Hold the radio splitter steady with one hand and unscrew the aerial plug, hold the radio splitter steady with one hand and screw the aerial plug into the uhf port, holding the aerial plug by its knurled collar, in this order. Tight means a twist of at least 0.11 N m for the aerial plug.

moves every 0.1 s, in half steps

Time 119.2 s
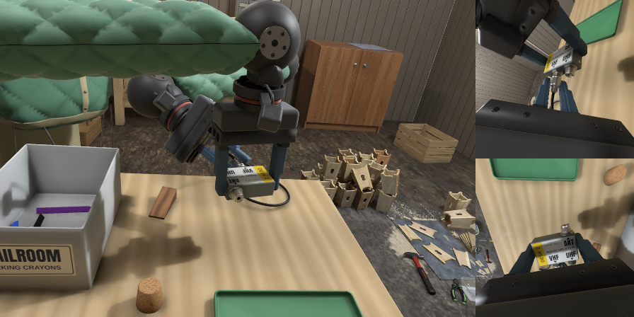C526 R513570365501600497406500467075e386525354 L511569378578537449448583481018e536549513

R500496504 L496502502478500565500
L494502500468500590500
L492502500461500606500
L492500500459500610504e496610566
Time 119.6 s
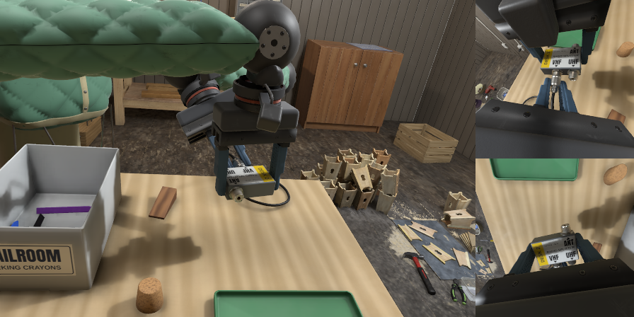C526 R513570365502600497405501468075e386525354 L510570378545564438411533469017e537563523

R498496502 L490498499459500608500e486616561
L490496497461500610500e478618557
L490494497461500608500e469618548
L490492499461500610500e455628541
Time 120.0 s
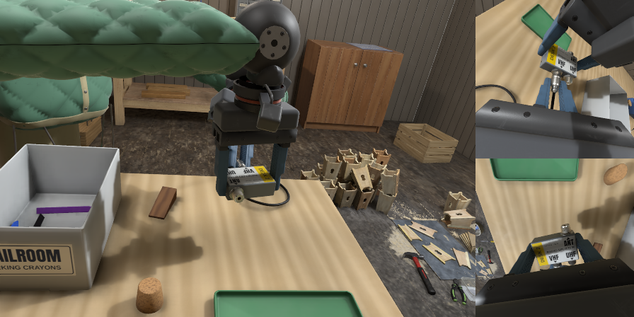C526 R513571365502600496405501468075e386525354 L508570378491558419418450472017e534587536

L492490500463500606500
L494488500464500604500
L498490500473500579500
L500492500481498551500
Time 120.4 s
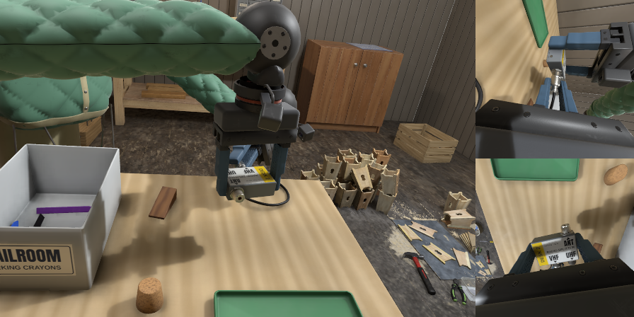C526 R513571365502600496405500467075e386525354 L507569378462520410471405491017e522611541

L500494500490498527500
hold
hold
R496494502
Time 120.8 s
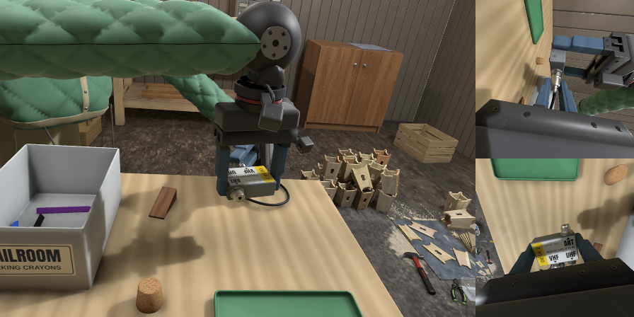C526 R513571365501600496405500467075e386525354 L507569378461512409483402494017e519615541

L502498502500500498510
L502498502505500484508
L500498500510498465500
L500500500520498437500
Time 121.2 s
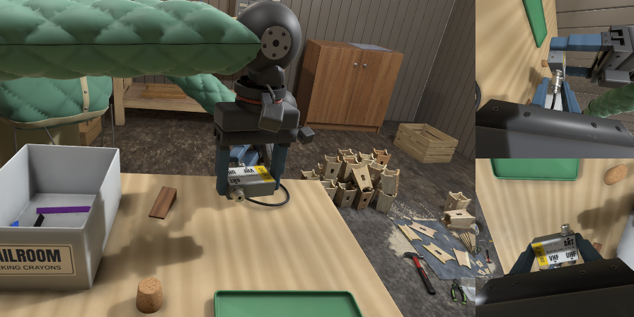C526 R513571365501600497406500467075e386525354 L508569377464525410464407489025e522610541

L500502502531500412500
L502500504536500398500
R496496500 L506500504539498392500
L506500504539498390500
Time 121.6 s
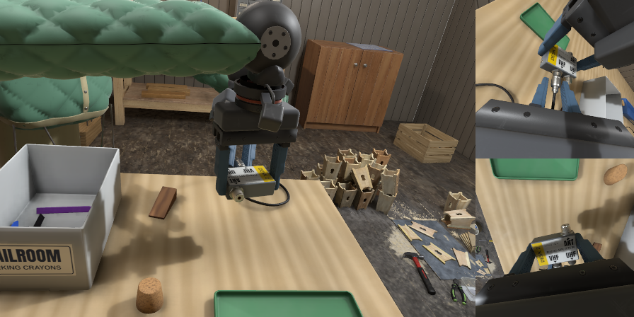C526 R513571365501600497406500467075e386525354 L509570378501563422411465470025e534584536

L506498502539498392500e516402433
L506496502539498394500
L504494502539498390500
L504492504537498394500
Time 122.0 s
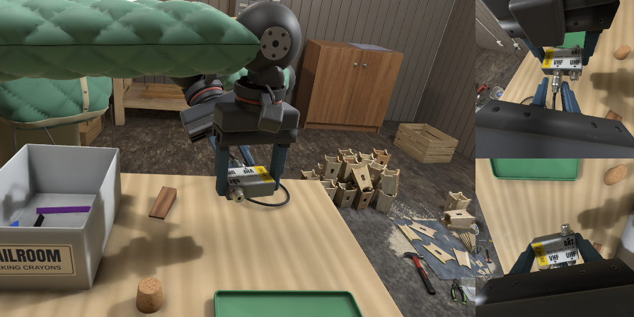C526 R513571365501600497406500467075e386525354 L511570378555559441417548471025e537562523

R498494502 L502490504536498402500
L500492502527498425500
L498496502517500453485
L498500502504500492500
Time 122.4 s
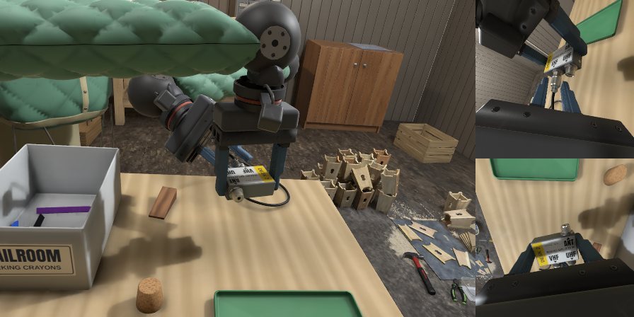C526 R513571365501600497406500467075e386525354 L511569379578536449450584482025e536548513

L498500502490500529500
L496504502478500565500
L494502502468500590500
L492502500462500604500
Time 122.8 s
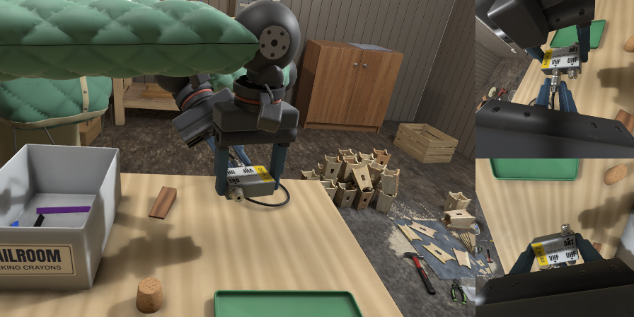C526 R513570365502600497405501467075e386525354 L510570378552562441415543471017e537557519

L492500500459500610500
L490498499461500608500e488614561
L490496497459500612500
R496496502 L490494497461500608500
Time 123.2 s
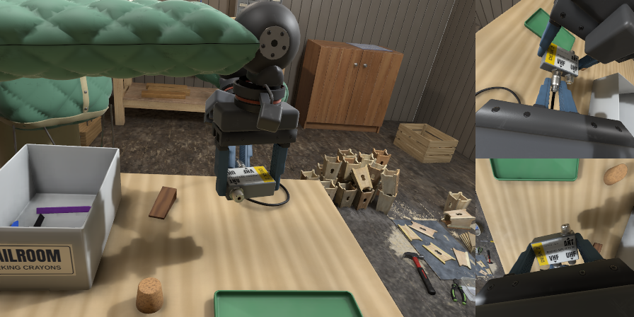C526 R513571365502600496405501468075e386525354 L509571378498562421413460471017e536580533

L490490499461500612504
L492488500463500608500
L496490500466500600500
L498490498473498579500
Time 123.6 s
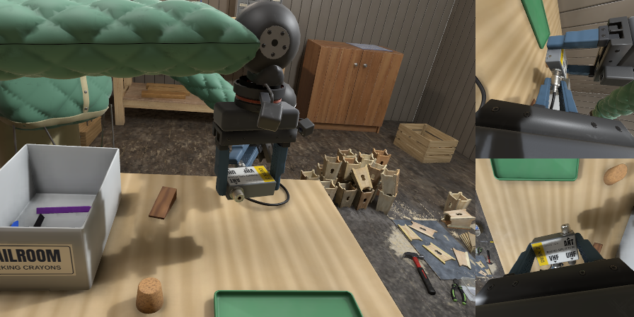C526 R513571365502600496405500468075e386525354 L507569378463523410467406489017e525605541

L500494500483498549510
L500494500495498510508
L498498500510498473500
R498494502 L498500500522500437500
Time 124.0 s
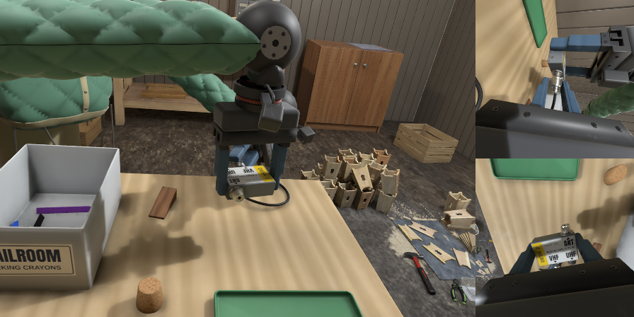C526 R513571365501600497406500467075e386525354 L508569378464525410465407489025e523609542

L500504502531500412500
L504500502536498396500e552380463
L506500504539498392500
R496496500 L504500504539498390500
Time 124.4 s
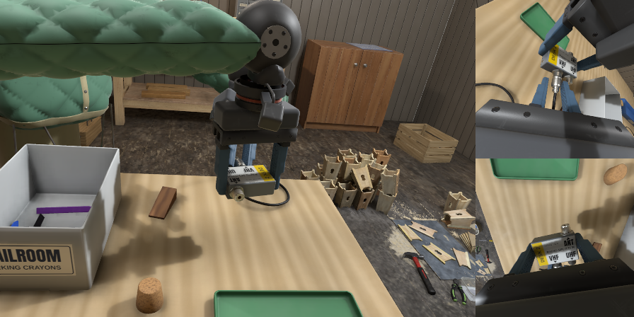C526 R513570365501600497406500467075e386524354 L509571378501563422412464470025e534584536

L506498504539498390500
L506496502539498392500
L504494502539498392500
L504494504539498394500e491420423
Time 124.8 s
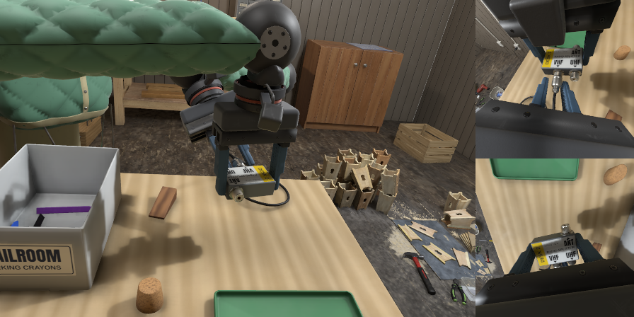C526 R513571365501600497406500467075e386525354 L511570379555559441417547470025e538561523

L500492504536498402500
L498492502529498424500
L500494502519500451500
L498498502509500477500
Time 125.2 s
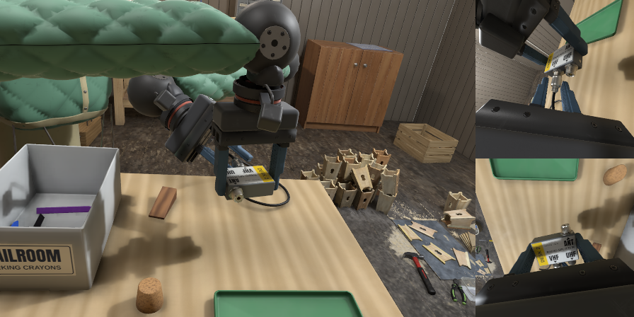C526 R513571365501600497406500467075e386525354 L512569379579535450451586482025e536548513

R500496504
L498498502
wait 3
R498494502
L500498502
hold
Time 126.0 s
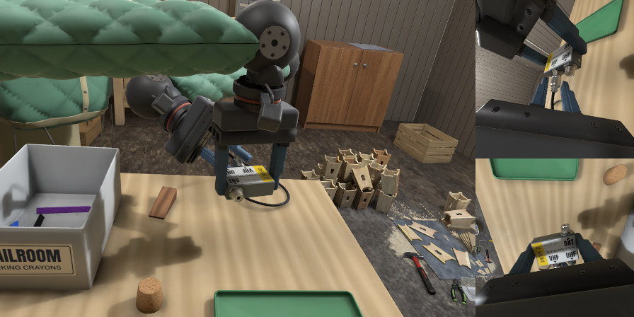C526 R513570365501600497406500467075e386525354 L511569379580534450452586483025e536547512

hold
hold
L498498502493500516485
L496500502486500537500
R500496502 L496502502478502565500
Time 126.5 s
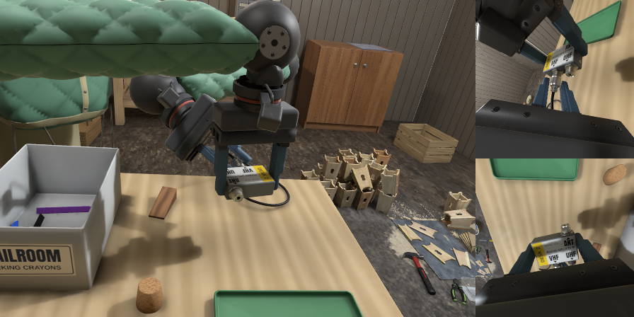C526 R513570365501600497406500467075e386525354 L511570379575542449441578479018e536550514

L494502500468502590500
L492500500464500604500
L492498500461500606500
L492496500461500608500e490612566
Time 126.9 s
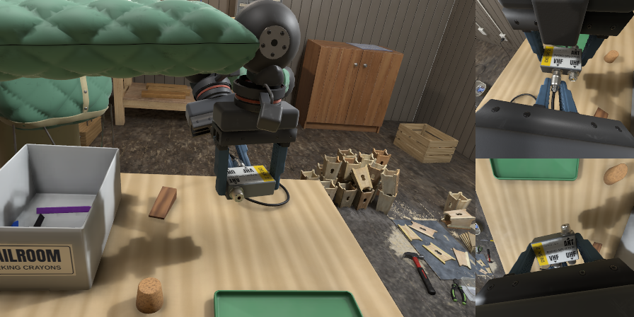C526 R513570365502600497405501468075e386525354 L510571378531568433406512468017e538567527

L492494500461498608500
L490494499461498610504
R494496500 L492492500461498606500
L492490500461500606500
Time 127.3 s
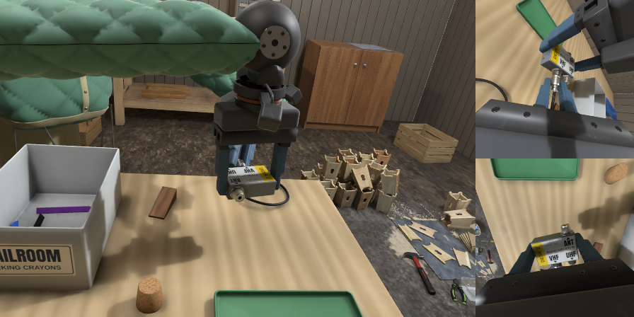C526 R513571365502600496405501468075e386525354 L508570378480549415431431477017e532592540

L496490500466500598500e433628512
L500490500475500577500
L502494500483498547510
L500496500496498508508
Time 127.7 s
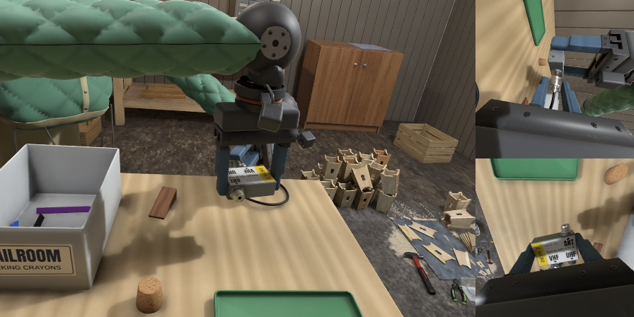C526 R513571365501600496406500467075e386525354 L508569378461514409479402494027e521613542

L496502500510500473500
R498494502 L498500500522500435500
L500502500532498410500
L502502502537498394500
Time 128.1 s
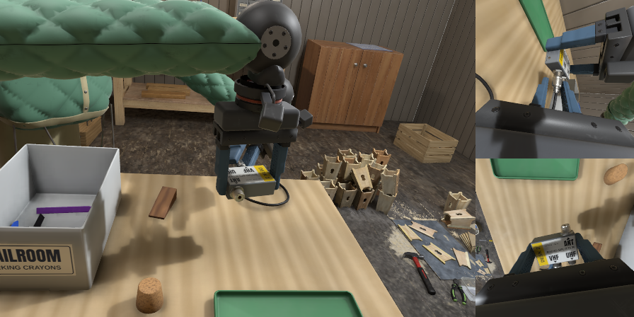C526 R513570365501600497406500467075e386525354 L508570378473541413442421481025e530597541

R496496500 L504502504539498392500
L506500504539498392500
L506496504539498390500
L506496504539498392500
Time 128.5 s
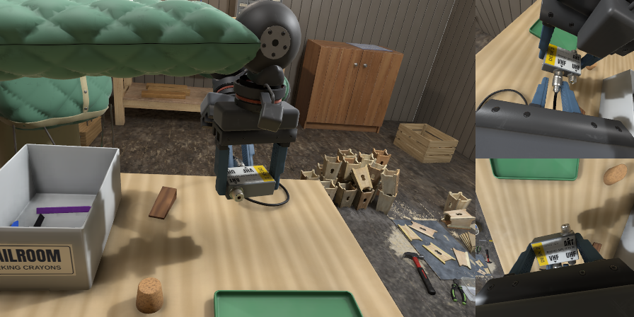C526 R513571365501600497406500467075e386525354 L510571379521567429406495467025e538571531

L504494502541498390500e497414420
L504494502538498396500
L500492502536498402500
L500492502527498423500
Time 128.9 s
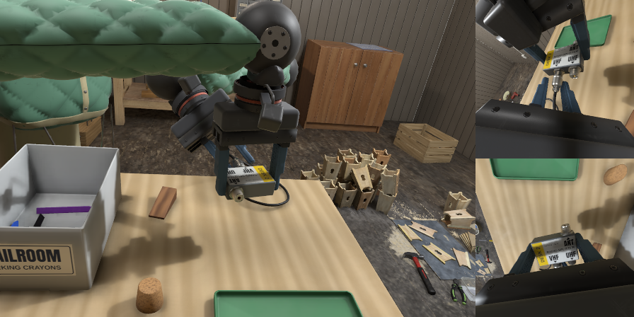C526 R513571365501600497406500467075e386525354 L512570379570547446434571476025e537552517

L498494502517500453485
L496498502504500492500
L496500502492500528500
R500496502 L498502502478500565500
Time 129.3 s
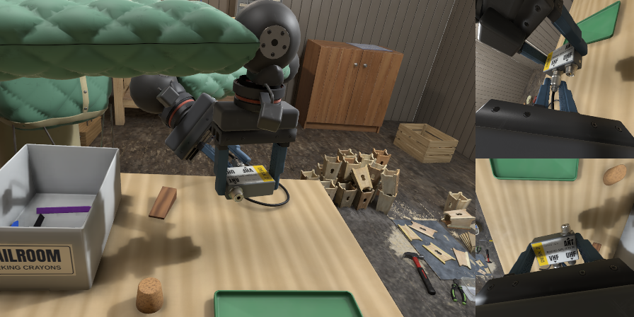C526 R513570365501600497406500467075e386525354 L511569379575542448442579479017e536550514

L496504502468500590500
L492504502461500606500
L490500499461500608504
L490498499461500610500
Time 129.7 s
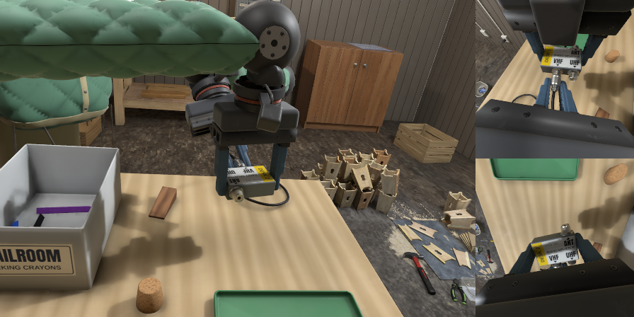C526 R513571365502600497405501468075e386525354 L510571379532568434406513468017e538567527

R496496502 L490496497461498612500
R496496502 L490494499461498612500e469626552
L492492500461498610500
L494490500461500608500
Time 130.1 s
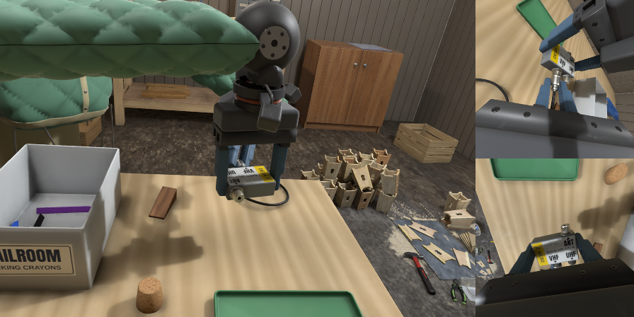C526 R513571365502600496405501468075e386525354 L508570378480550416430433477017e532591539

L496490500464500600500
L498490500473498577500
L500492500483498551500
L502494500490498527500
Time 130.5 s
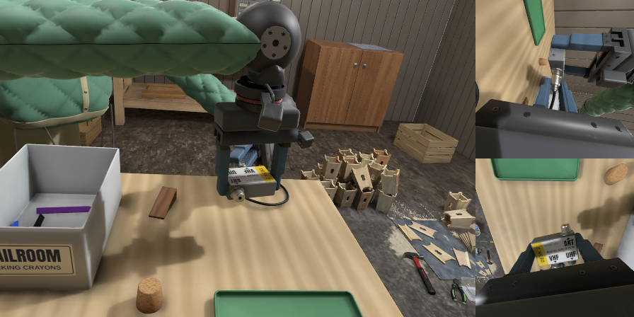C526 R513571365502600496405500468075e386525354 L507569378461514409479402494017e521612543

hold
hold
R496494502 L502498502505500484510
L502500502512500463508
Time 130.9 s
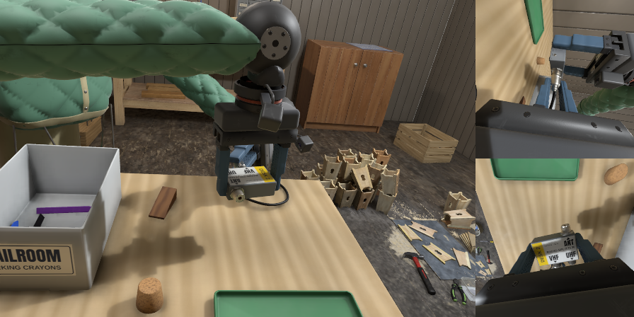C526 R513571365502600496405500468075e386525354 L507569378461515409478403493017e521612543

L502502500522498435500
L502502500530498410500
L504500504536498398500
R496496500 L504500504539498392500
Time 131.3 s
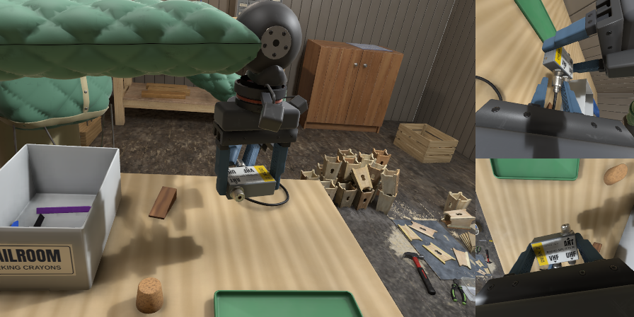C526 R513571365501600497406500467075e386525354 L508570378483551416427436476025e533589540

L506498504539498392500
L506498502539498390500e516400433
L506496502539498390500
L504494504539498392500
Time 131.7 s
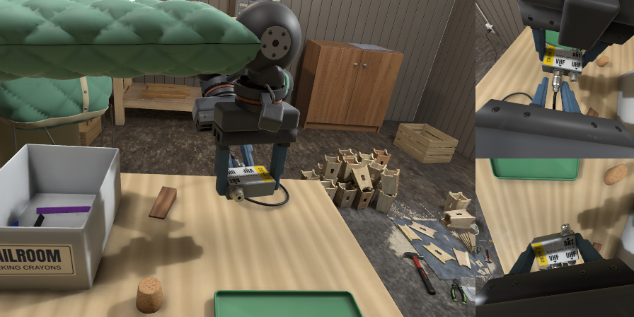C526 R513571365501600497406500467075e386525354 L510571379536566434407518468025e538566527

L504492504538498396500
L500492502536498400500
R498494502 L500494502529498422500
L498496502519500451485
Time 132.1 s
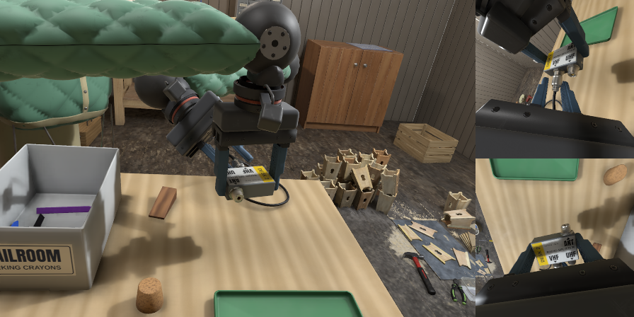C526 R513571365501600497406500467075e386525354 L512569379576540448443580479025e537548514

L498498502507500480500
L498500502498500506500
L498500502493500524500
L498498502488500537500
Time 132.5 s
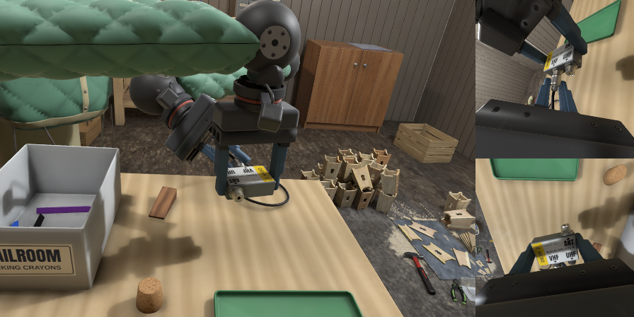C526 R513570365501600497406500467075e386525354 L511570379576540449444580480017e536548514

L496500502481500551500
L496500500476500565500
L494502500473500577504
L492500500469500586500e499586548
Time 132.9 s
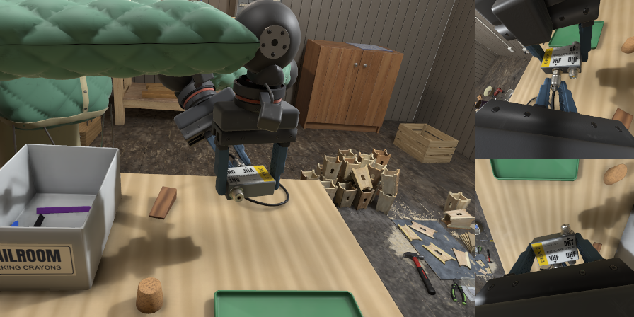C526 R513570365502600497405501467075e386525354 L510570379551562440414543471017e538558522

L492500500466500590500e495596554
L492498500466500594500e489598551
L492496500466498594500
L492494500466498592500
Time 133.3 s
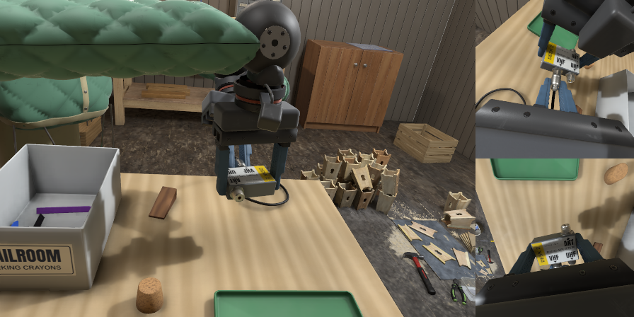C526 R513571365502600497405501468075e386525354 L509571379505565424409471469017e536578534

L492492500468498592500
L494492500468500590500
L496492500471500582500
L498492502476500571500
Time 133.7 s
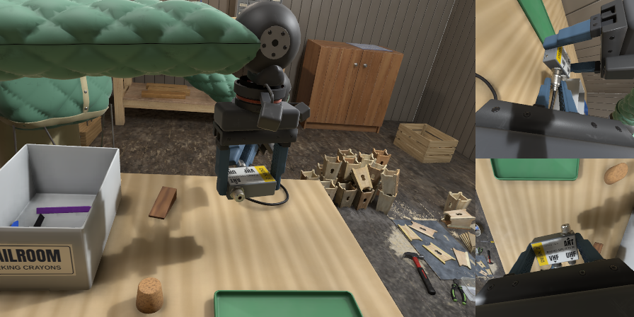C526 R513571365502600496405500468075e386525354 L508570378469536412448416483017e529599542

R494494500 L498492502481498555500
L498494502485498543500
L500494500490498529500
L500496500495500518500
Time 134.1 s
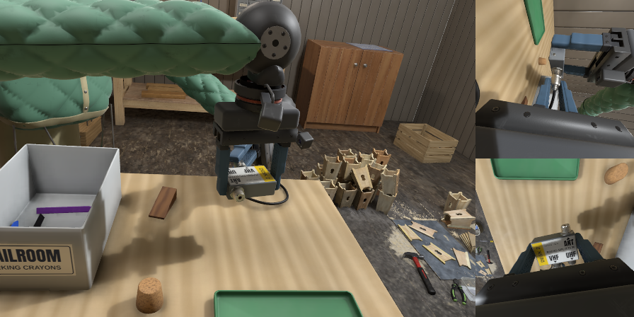C526 R513571365502600496405500468075e386525354 L507569379461514409479402494017e522612544

L502496502497500510500
hold
hold
L498498504
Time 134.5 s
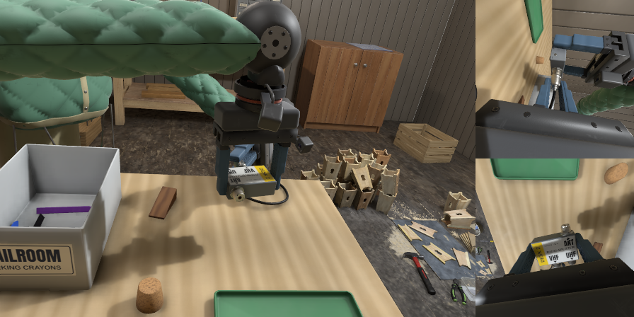C526 R513571365502600496405500468075e386525354 L507569378460511409483402495017e521613543

L494496508
L491496513
L491496517
L489498521
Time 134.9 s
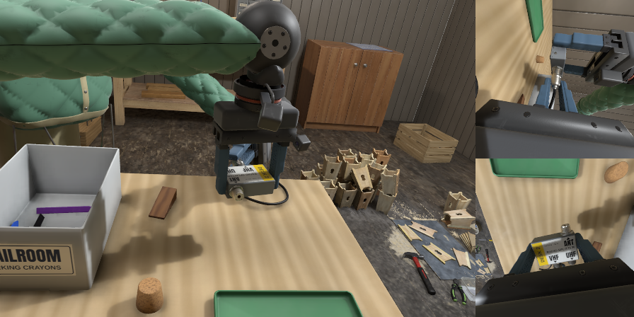C526 R513571366501600497406500467075e386525354 L506568380461511409483402495017e521613545

L489498523
L491496517
L490496507
L484496497
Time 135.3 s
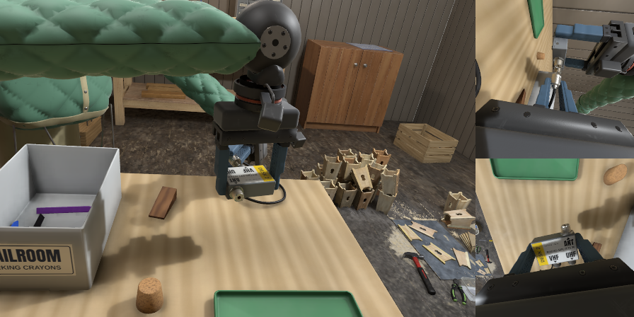C526 R513570365501600497406500467075e386525354 L504569383460511409483402495017e521614548

L479496491
L475496486
L475498486
L479498489
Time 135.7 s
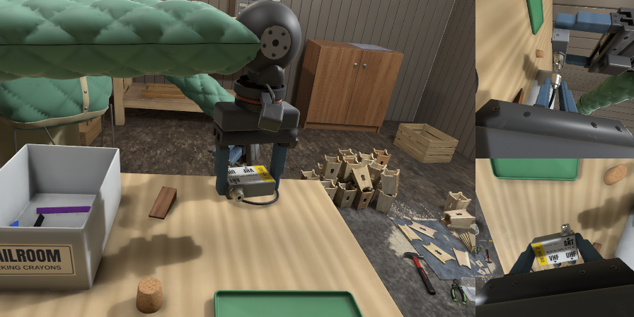C526 R513570365501600497406500467075e386525354 L500569381460511409483402495017e520614546

L484496493
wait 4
L496496500
hold
L496496500
L496496500
hold
